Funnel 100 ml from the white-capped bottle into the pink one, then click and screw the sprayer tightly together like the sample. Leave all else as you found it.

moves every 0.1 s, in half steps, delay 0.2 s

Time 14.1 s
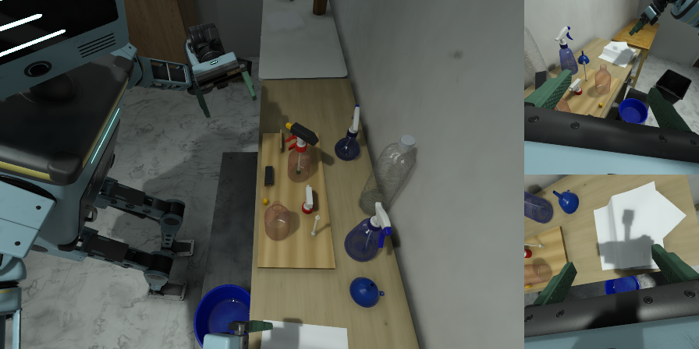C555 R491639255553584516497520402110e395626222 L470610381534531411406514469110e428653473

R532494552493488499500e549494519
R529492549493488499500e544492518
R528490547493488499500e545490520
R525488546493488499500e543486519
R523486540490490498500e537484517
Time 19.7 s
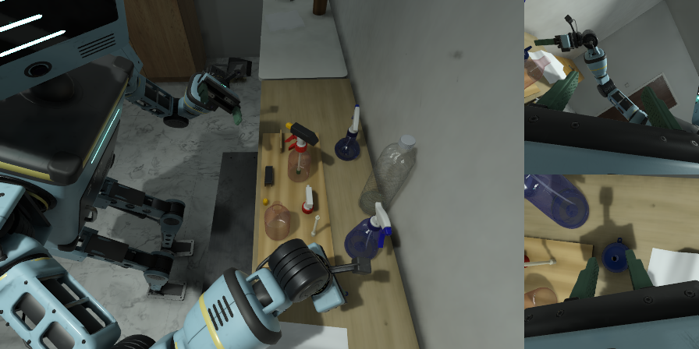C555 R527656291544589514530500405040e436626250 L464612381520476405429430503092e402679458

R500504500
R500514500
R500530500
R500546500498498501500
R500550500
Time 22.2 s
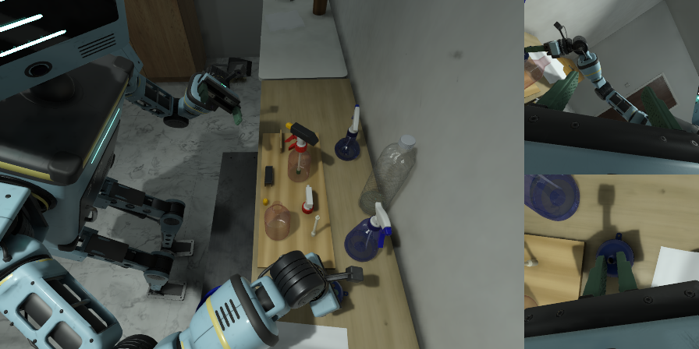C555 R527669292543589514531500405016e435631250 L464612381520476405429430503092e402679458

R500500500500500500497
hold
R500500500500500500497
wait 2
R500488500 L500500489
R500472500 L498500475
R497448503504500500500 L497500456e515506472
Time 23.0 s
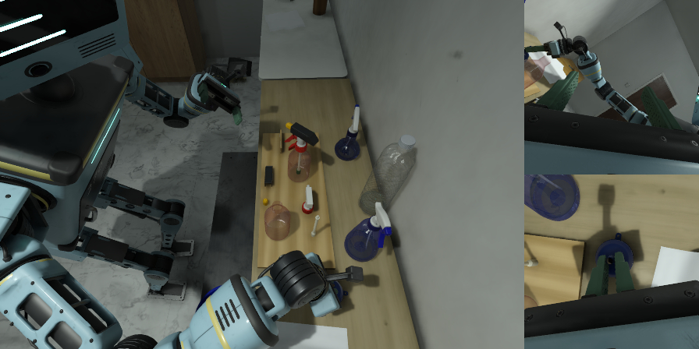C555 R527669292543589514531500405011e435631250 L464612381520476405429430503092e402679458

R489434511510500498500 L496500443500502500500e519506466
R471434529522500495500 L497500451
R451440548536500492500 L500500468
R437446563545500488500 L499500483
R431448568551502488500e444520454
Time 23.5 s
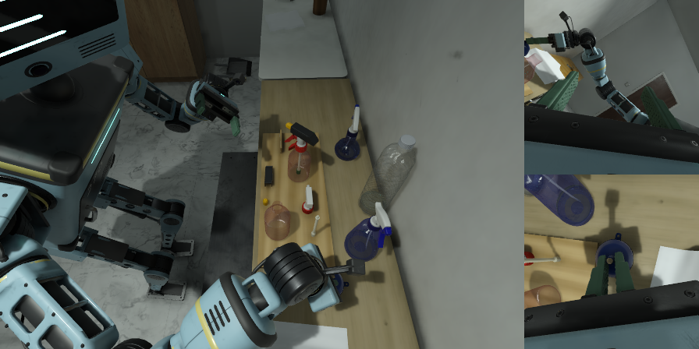C555 R524656295545587521531507405011e434628248 L464612370519476405429430504092e406680452

R428450571553500487500
R428448571553500487500
R428446571554498489500
R427446569554496490500
R426446567555492492500
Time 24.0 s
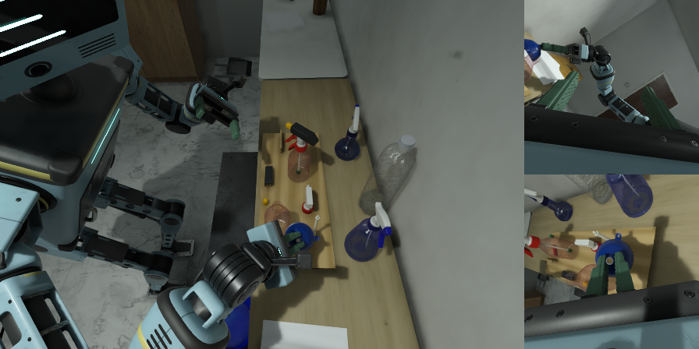C555 R506642313554563555533544417011e420634237 L463612368519476405429430503092e406680450

R425446566553492493500
R424444568553490493500
R425444566553488493500
R424444566554486495500e474546515
R424446562552486496500e480552525
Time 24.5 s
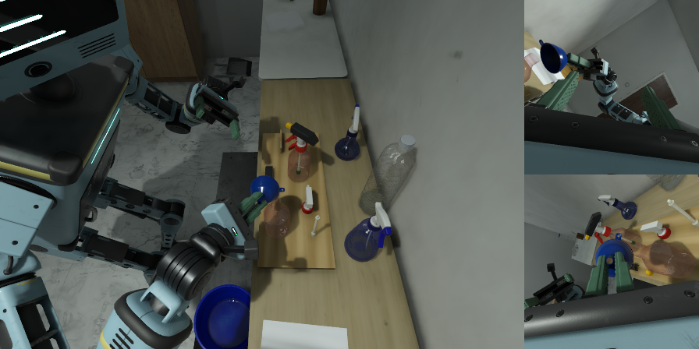C555 R486627331554525581542575449011e408643234 L463612368519476405429430503092e406680450

R433452554546488496500e486558534
R445460544538490497500
R461472531527492497500
R475484519516496498500
R489494509508498499500
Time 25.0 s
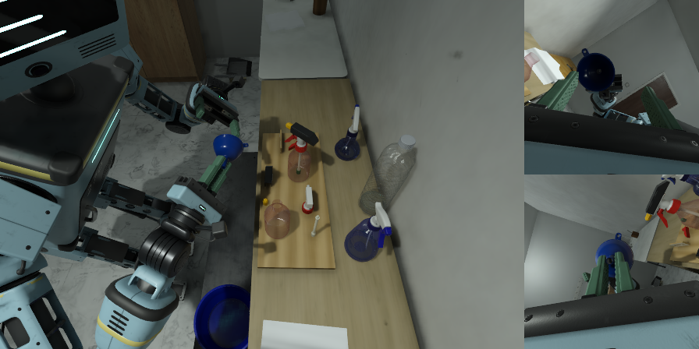C555 R468614346544485588548587491011e403657242 L463612368519476405429430503092e407680450

hold
hold
R500500500
L499500498
L501500491
L503498481
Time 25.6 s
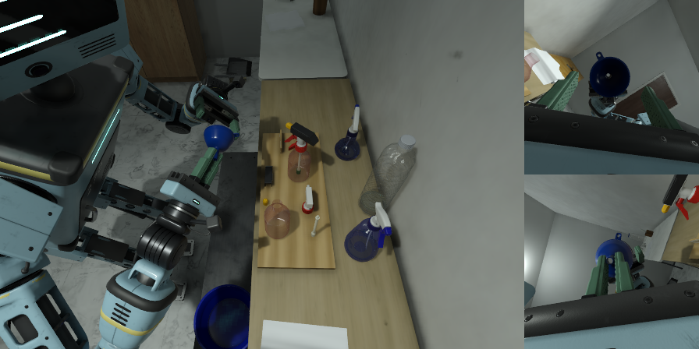C555 R464612349542477588549587499011e402661245 L463612368519476405429430503092e407680450

L507496469
L507494458499498503500
L503496460
L501498467
L501500480
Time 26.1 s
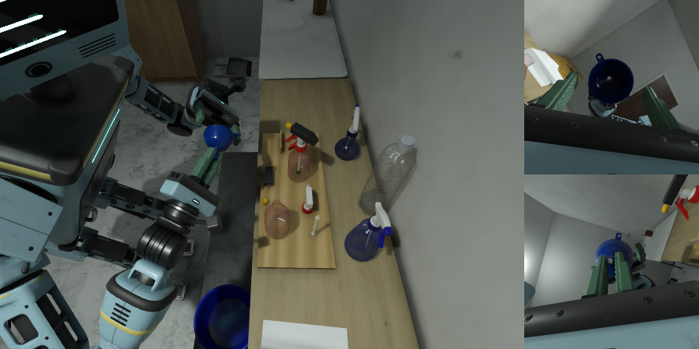C555 R464611349542477588550587499011e402661245 L464612362520476405429429503092e409680446

L500500489
L500500494
hold
hold
L501500502500500500497
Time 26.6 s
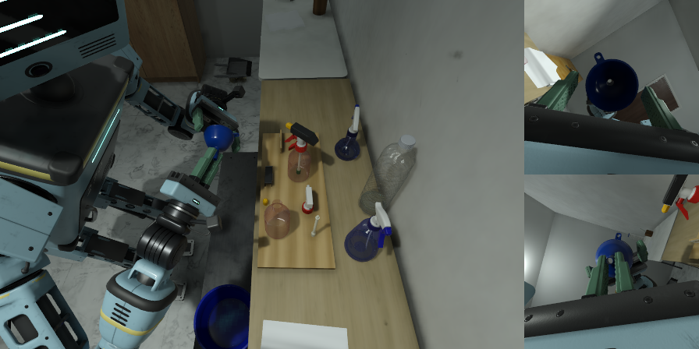C555 R464611349542477588550587499011e402661245 L464611357520476405430429503092e411680443

hold
L500500500500500500497
hold
L500500500500500500497
hold
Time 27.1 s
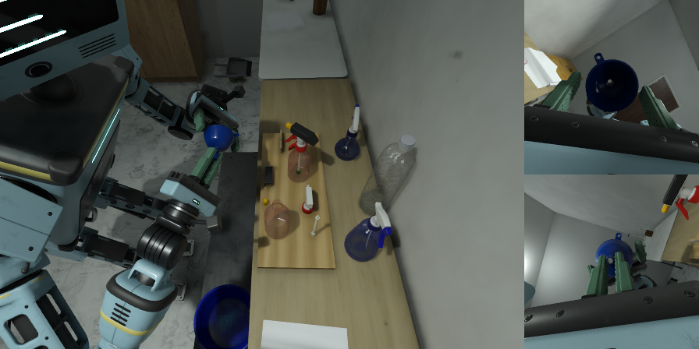C555 R464611349542477588550587499011e402661245 L465611357520476405430429503086e411680443

L500500500500500500497
hold
L500500500500500500497
hold
L500500500500500500497
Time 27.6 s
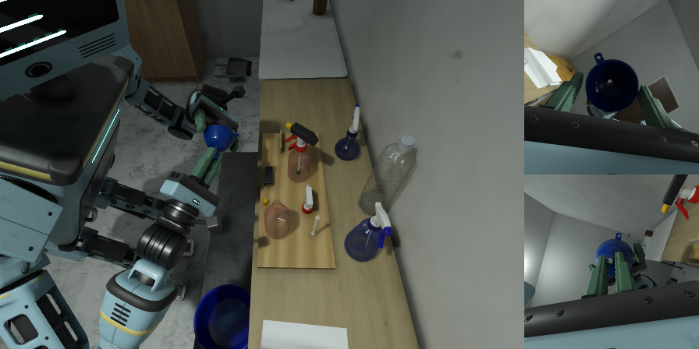C555 R464611349542477588550587499011e402661245 L465611357520476405430429503080e411680443

hold
L500500500500500500497
hold
L500500500500500500497
hold
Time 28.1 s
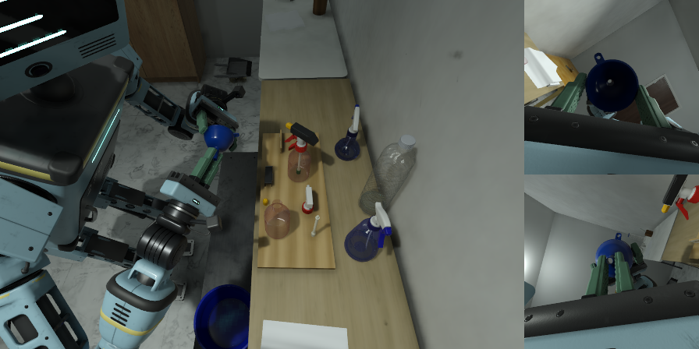C555 R464611349542477588550587499011e402661245 L465611357520476405430429503071e411680443

L500500500500500500497
hold
hold
L500500500500500500497
hold
hold
R500500500500500500529
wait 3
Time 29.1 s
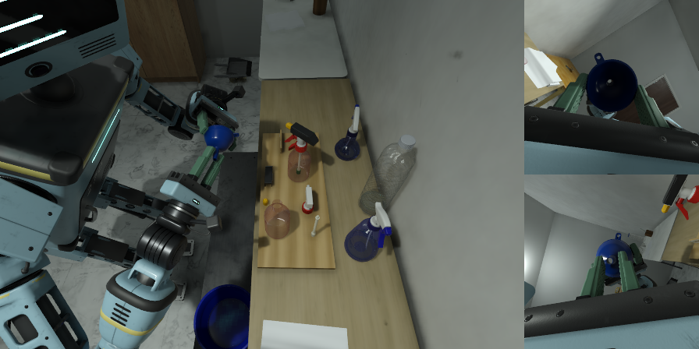C555 R464611349542477588550587499028e402661245 L464611357520476405430429503067e411680443

hold
hold
R499500481 L500500526
R499500461497500499500 L504502546504500498500
R504500442492502497500e469436435 L513506531516498498500
R510500431488506492500e457458453 L523510503532498498500
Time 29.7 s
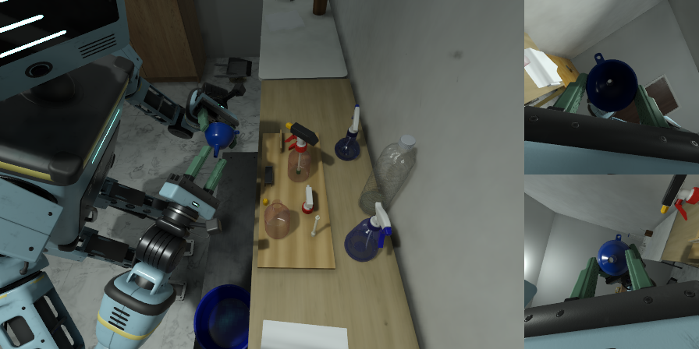C555 R464612346542477588549587499040e401659243 L465611360521476405430429503067e411680444

R519500431474512485500e465454458 L536514477547496498500
R530498442458516476500e486432456 L543520458556492499500
R538496445448518469500e498418458 L548520450561492496500
R541498446446518468500e499426466 L549522452564492497500
R541500446445518471500 L547522452564494497500
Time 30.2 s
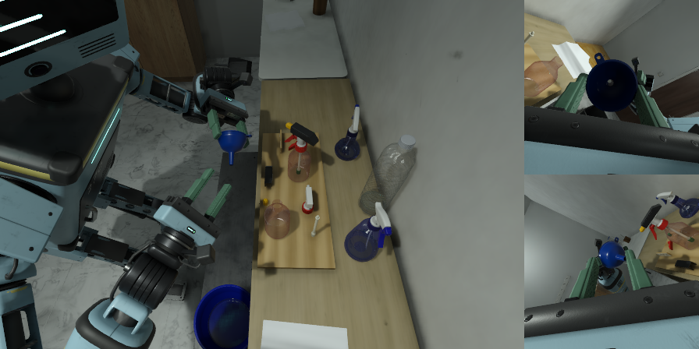C555 R469611330549493587560576473040e394643229 L473615356524511404428435474067e426669451

R540500445443516472500 L546520453564496497500
R540500445442510474500 L544518454563500500500
R540498445440506475500 L544516454564502502500
R536498451446506479500 L543516456562504503500
R528498458454504482500 L543514456562504503500
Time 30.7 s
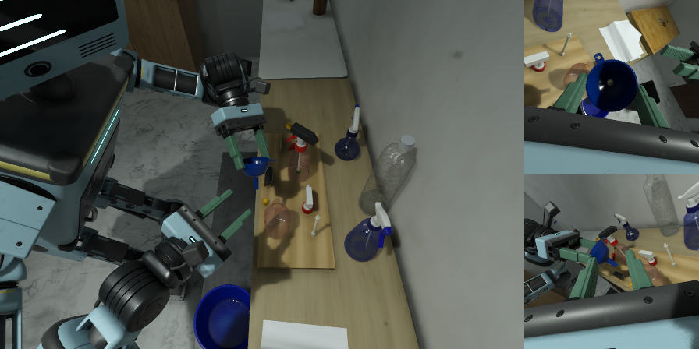C555 R480611315561522576569533435040e395627223 L485621343528562427428463441067e451642440

R519500468466502486500 L539512462558504504500
R513500479479502491500 L534508467551504503500
R507500491490502496500 L525506477536504503500
L515504485522502502500
L508502492511500500500
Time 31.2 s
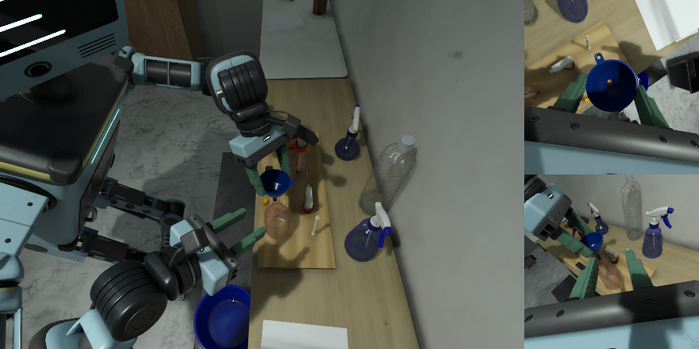C555 R486611306567537564569501427040e398623222 L495624333524591467426495433067e460614417

L503500497504500498500
hold
R500500500
hold
L498508501
L494518502498500501500
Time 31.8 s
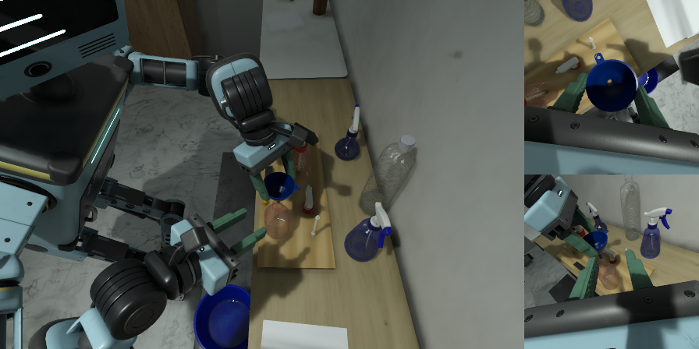C555 R486611306567537564569500427040e398623223 L497625332524594474426500433067e459609410

L495528504496500500500
L497534503
L498536501
L500530500e498524501
L500524500
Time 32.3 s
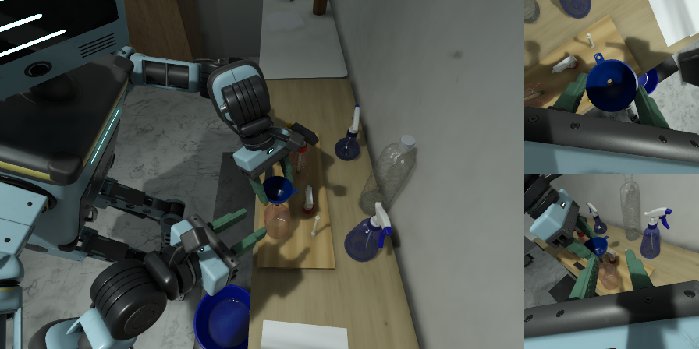C555 R486611306567537564569500427040e398623222 L496630332524593472426499433067e460614413

L500516500
L500508500
hold
hold
hold
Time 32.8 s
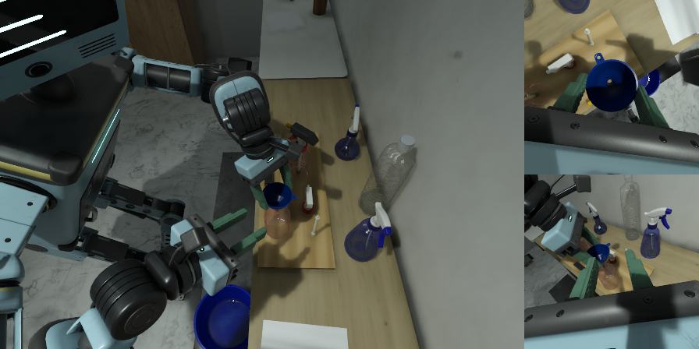C555 R486611306568537564569500427040e398623223 L496636332524593472426499433067e459618413

L500504500
L500508500
L500510500
L500510500
L500500500
hold
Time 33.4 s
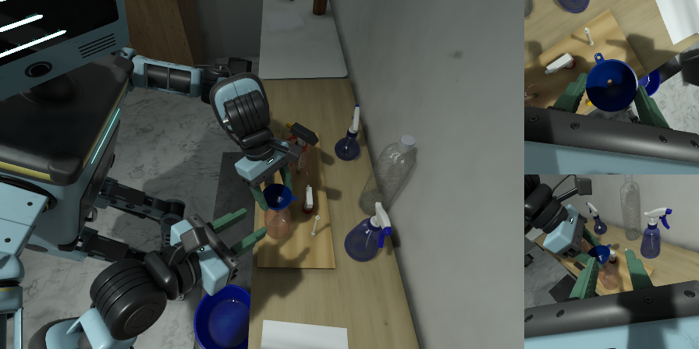C555 R486611306568537564569500427040e398623223 L496637332524593472426499433067e459618414

hold
hold
hold
hold
L500500500500500500525
hold
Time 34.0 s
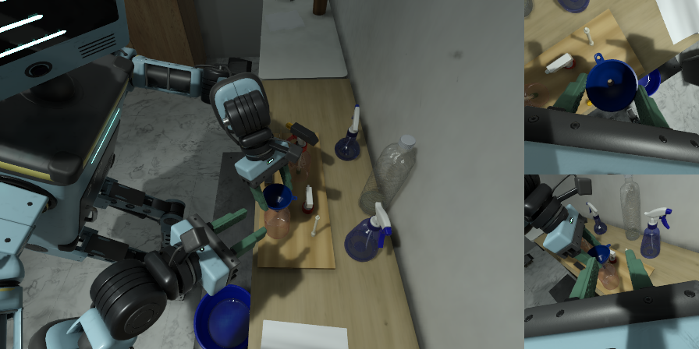C555 R486611306567537564569500427040e398623223 L496637332524593472426499433067e459618414

hold
hold
hold
hold
L500476500
L501450502500504500497
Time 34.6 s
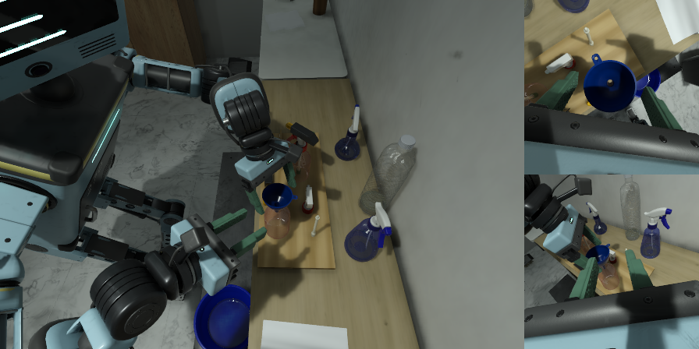C555 R486611306568537564569500427040e398623223 L496637332524593472426499433092e459618414

L501436513498520496500
L502438525499538492497
L505450539497556488500
L506462545496570484497
L508470551497576482500
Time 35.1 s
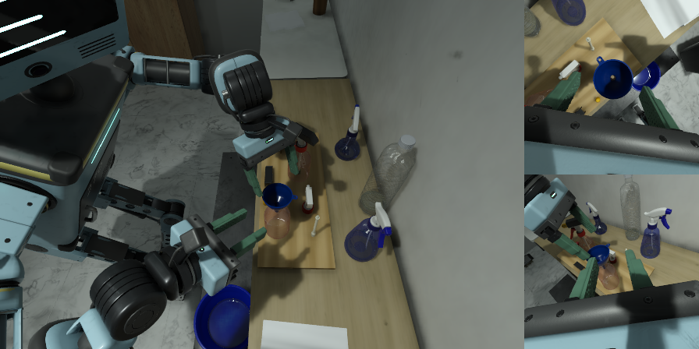C555 R486611306567537564569500427040e398623222 L496624336521592467414502449086e460612416

R501500502500500500540 L505470550493578479497
R507500506500502500540 L505470550493576477500
R516500513500506500540 L506470552492574475497e496508543
R530502526500514500540 L506468552489574472500
R547502539500520500537 L505470550486572471497
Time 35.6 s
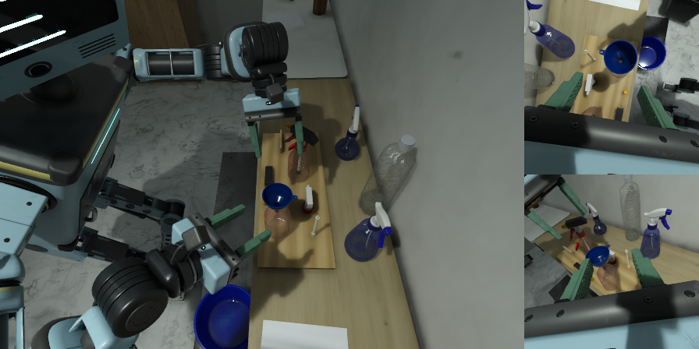C555 R487611307568537563568500427064e399624223 L498615349509587451403519515077e461611430

R562502556499526503500 L505470550484570467500
R575500566499530503500 L506468552484568466497
R580500573500534500500 L507468553480568463500
R583500574500536500500 L506468552479566461497
R583500574500536500500 L505470550479564459500
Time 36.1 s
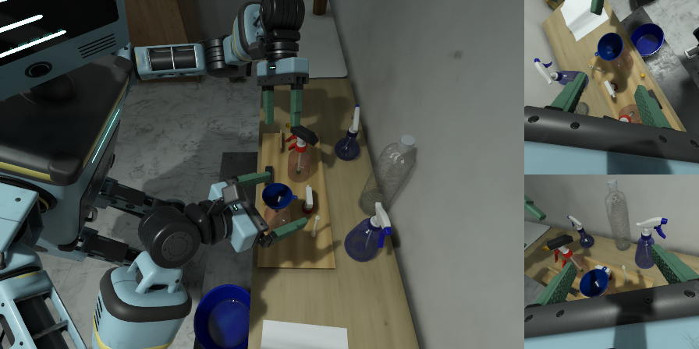C555 R502611320580538547551500414108e421631237 L500606363496578437440549564071e460612440

R583502574500536500500 L505468550476564458497e494488526
R581502575499536503500 L504468552473560457500
R579502576499536503500e562462613 L504466552473558455497e495486524
R570502569498532501500e549442592 L504472546474550459500e496482521
R559502554500528500500e536440576 L503474538477542466497
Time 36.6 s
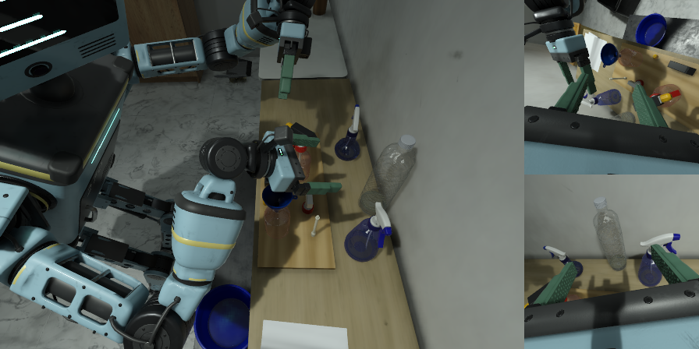C555 R525611340590539518520501402108e445632268 L502598377484565426505575565062e458611447

R543500536500520500500e522452554 L502482525484530476500
R526502522500510500500e513466531 L502490514491520484497
R514502507500504500500
L501498502499502498497
R500500500 L500500500
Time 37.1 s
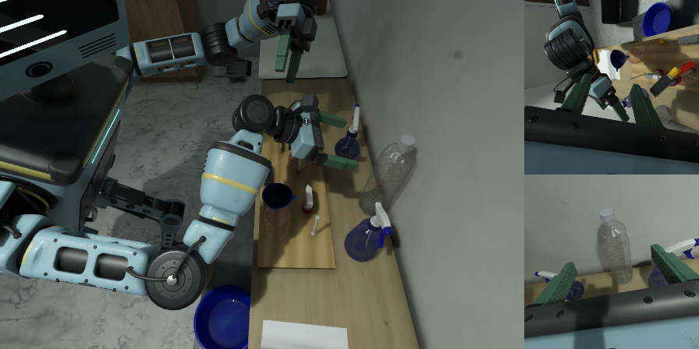C555 R537611351592539501501500400108e454619286 L502593385475558422541579546056e458607449

hold
R500502500500500500496
R506508500
R515518500499500503496e502490499
R530532500e504476498
R546544501500500504500e503474503
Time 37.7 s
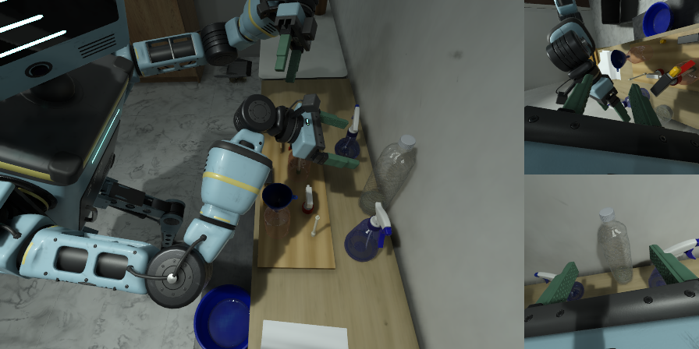C555 R537612351592539501501500400104e454619287 L502593385475558422541579546053e458607449

R559558502e505472513
R566566503500500506500e506470526
R569562500e505488537
R567552500e504496546
R561544501501498502500e503496549
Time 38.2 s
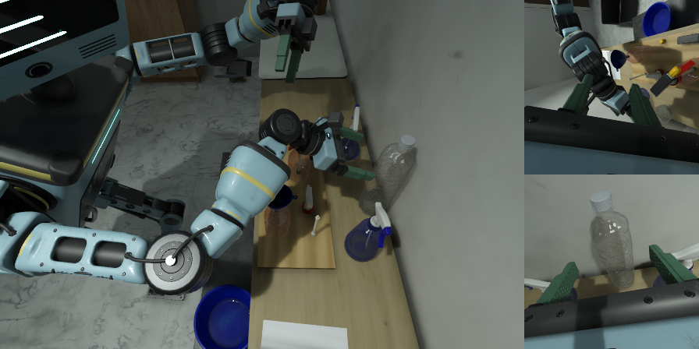C555 R550625351590543500500500400104e456612289 L502593385475558422541579546053e458607449

R556534500e504496557
R548524502
R538520504500500500500
R525514503
R513508501
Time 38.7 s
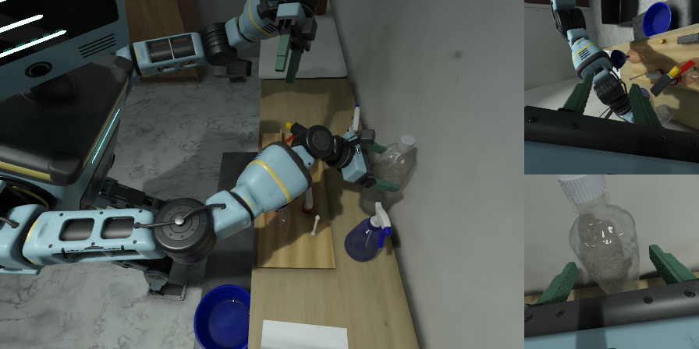C555 R567635351590544501501500400104e456611303 L502593385475558422541579546053e458607449

R506504500
hold
hold
R499500503500500500496
hold
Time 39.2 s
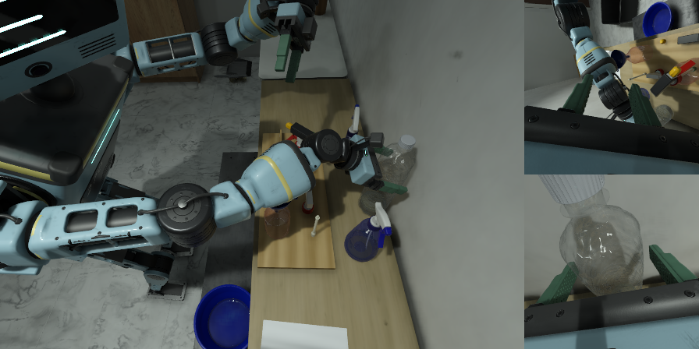C555 R571637351590544501501500400104e456612310 L502593385475558422541579546053e458607449

R500500500500500500496
hold
R500500500500500500496
hold
R500500500500500500496
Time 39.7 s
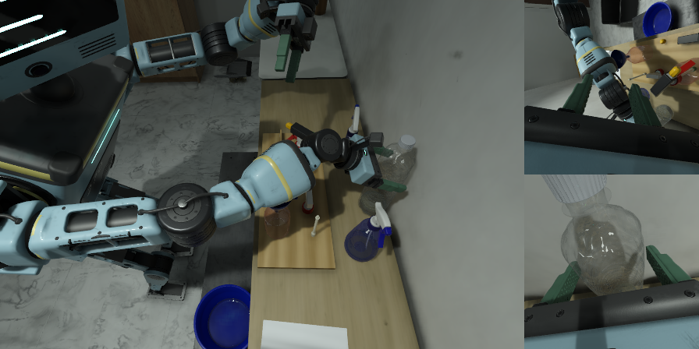C555 R571637351590544501501500400096e456612310 L502593385475558422541579546053e458607449

hold
R500500500500500500496
hold
R500500500500500500496
hold
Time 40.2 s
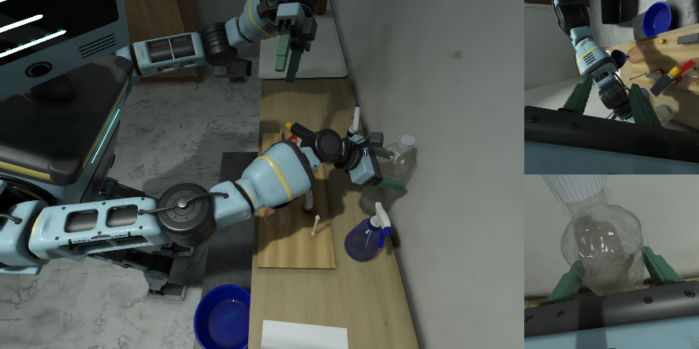C555 R571637351590544501501500400084e456612310 L502593385475558422541579546053e458607449

R500500500500500500496
hold
R500500500500500500496
hold
R500500500500500500496
